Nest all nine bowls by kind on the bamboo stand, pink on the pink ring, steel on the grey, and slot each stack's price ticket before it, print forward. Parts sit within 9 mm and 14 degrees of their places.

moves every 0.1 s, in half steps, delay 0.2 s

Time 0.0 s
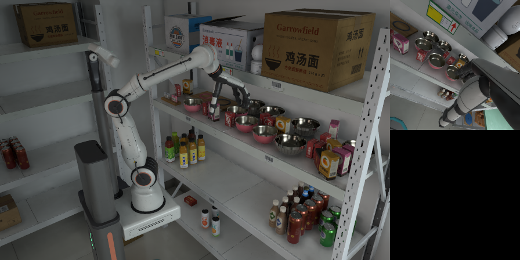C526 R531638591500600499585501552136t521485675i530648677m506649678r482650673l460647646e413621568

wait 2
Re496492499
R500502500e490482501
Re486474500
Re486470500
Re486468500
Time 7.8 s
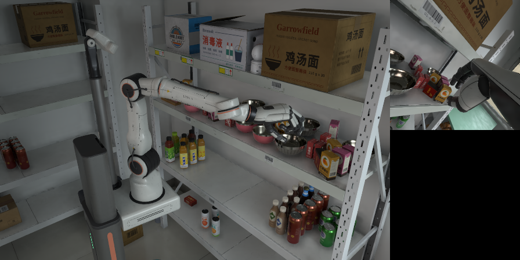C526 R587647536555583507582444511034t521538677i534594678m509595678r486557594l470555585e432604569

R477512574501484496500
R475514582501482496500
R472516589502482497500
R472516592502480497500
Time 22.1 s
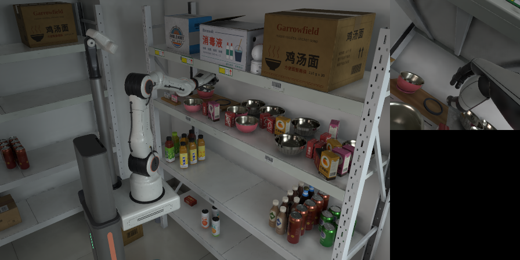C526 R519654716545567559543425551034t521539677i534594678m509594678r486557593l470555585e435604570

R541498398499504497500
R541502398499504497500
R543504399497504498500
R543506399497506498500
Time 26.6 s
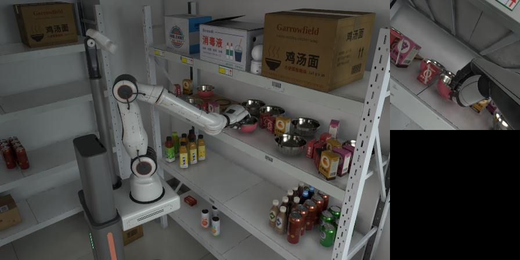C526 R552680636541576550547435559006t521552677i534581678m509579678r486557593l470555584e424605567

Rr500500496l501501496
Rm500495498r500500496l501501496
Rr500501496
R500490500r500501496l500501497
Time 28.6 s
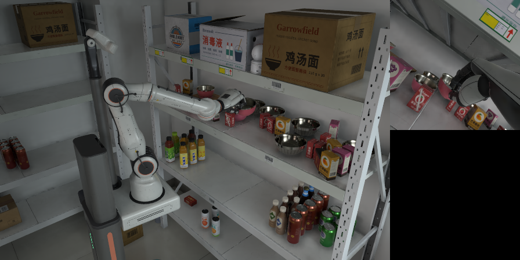C526 R548660651550569552546428552004t522554676i533580678m509578677r486561580l469560573e413607560

R459482595508498496500
R457486597507496497500
R457490597506494499500
R458490599506494499500t500511497r500501499
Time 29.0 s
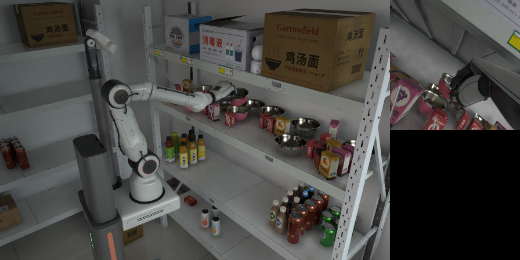C526 R539655672552566555544425549004t522554676i533580678m509578677r486561580l469560573e418606556

R459492598
R458492599504496501500
R459494598
R458492599502496501500
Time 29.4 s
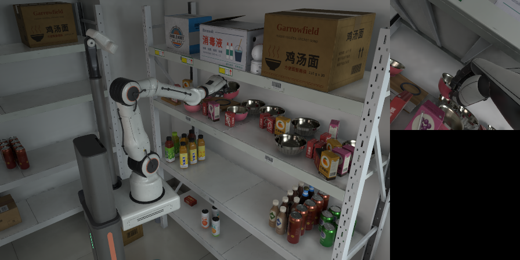C526 R530654694550565558543424549003t521554677i533580678m509578677r486561579l469560572e427605560

R458494599
R456494598502498501500
R456496598501500503500
R456494598499502502500
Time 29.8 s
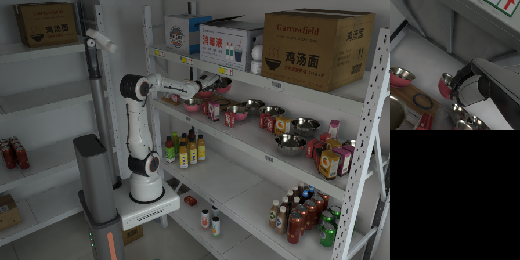C526 R521653716548566558543425549003t521554677i533580678m509578678r486561579l469560572e435604570

R458494599499504502500
R458496599498504503500
R458498599496504502500
R459502598493506503500
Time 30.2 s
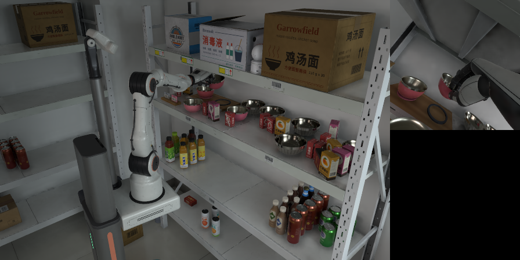C526 R512652738547568555547427550003t521554677i533580678m509578678r486561579l469560572e440606586

R460508596492508504500
R462514593491508506500
R469526580491506506500
R478536562490506508500
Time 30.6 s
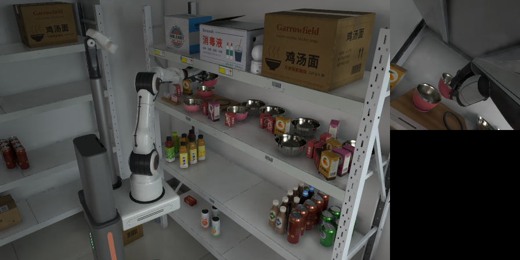C526 R503655759547574548553433552003t521554677i533580678m509578678r486561579l469560572e441613606

R489544538491506506500
R496546521492504504500
R500536507495500504500
R500524500497500505500
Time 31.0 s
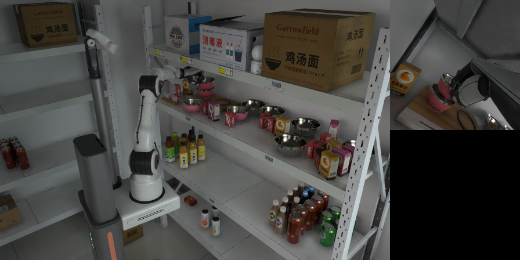C526 R500665769545580539558440555003t521554677i533580678m509578678r486561579l469560572e441620619

R501510496
hold
hold
hold
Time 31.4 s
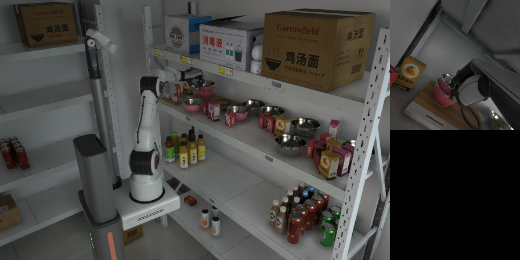C526 R500669769543582538560443556003t521554677i533579678m509578678r486561579l469560572e441621620

hold
hold
R499496494
R499494494
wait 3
Rt500505498i500498499m500497499
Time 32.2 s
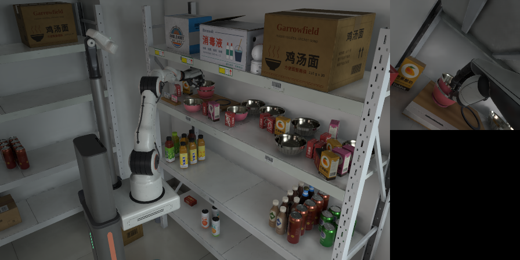C526 R500668769543582538560443556003t521554677i533580678m509578678r486561579l469560572e441621619

Rt500501500i500499500m500499500
Rt500499500i500501500m500501500
Rt500499500i500502500m500502500
Rt500498500i500503500m500502499
Rt500498500i500503500m500502500
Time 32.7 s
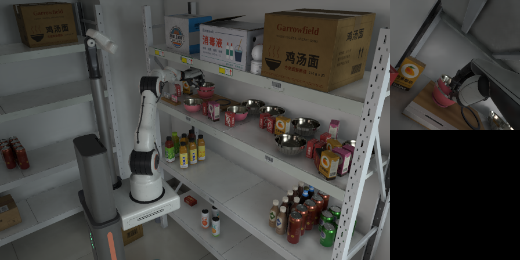C526 R500668769543582538560443556007t521552677i533581678m509580678r486561579l469560572e441621619

Rt500491500i500508500m500509500r500498505l501497503
Rt500488500i500512500m500513500l500498504
Ri500509500r500497510l501497508
Rr500499506l501499505
